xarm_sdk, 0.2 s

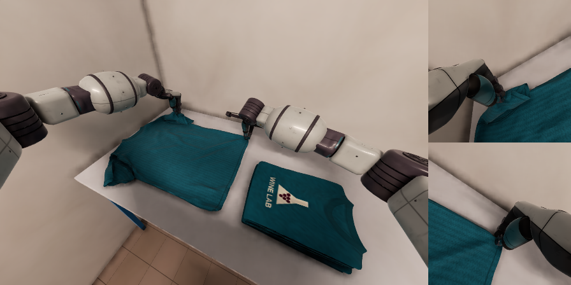R 874 -77 35, -1 -1 -100, 96 -28 0, 0, tips 19 47 154, 29 64 155, 6 64 154. L 975 355 97, 11 -3 -99, -97 23 -11, 0, tips 18 -48 154, 30 -60 154, 6 -63 154. Base. Head 9 43. Camera 229 12 560, 72 11 -68, 15 -99 0
right.set_servo_cartesian([873.6, -76.9, 34.8, -179.9, 0.8, 74.0])
right.set_gripper_position(0)
right.move_thumb(19.2, 47.1, 153.9)
right.move_index(29.1, 64.2, 154.9)
right.move_middle(6.0, 64.4, 154.2)
left.set_servo_cartesian([975.1, 355.0, 97.1, -173.6, -0.2, -103.6])
left.set_gripper_position(0)
left.move_thumb(17.8, -48.3, 153.8)
left.move_index(29.7, -60.0, 154.0)
left.move_middle(5.9, -63.1, 154.4)
base.move(0.0, 0.0, 0.0)
head.move(8.5, 43.0)

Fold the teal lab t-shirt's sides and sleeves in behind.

right.set_servo_cartesian([873.8, -77.0, 34.6, -179.9, 0.7, 74.0])
right.move_thumb(25.9, 85.7, 136.2)
right.move_index(28.9, 40.0, 143.5)
right.move_middle(6.6, 53.7, 148.5)
left.set_servo_cartesian([995.4, 361.1, 96.2, -171.5, 0.2, -99.9])
left.move_thumb(25.7, -86.5, 136.5)
left.move_index(28.3, -37.2, 143.3)
left.move_middle(6.9, -50.8, 147.6)
head.move(8.5, 43.1)
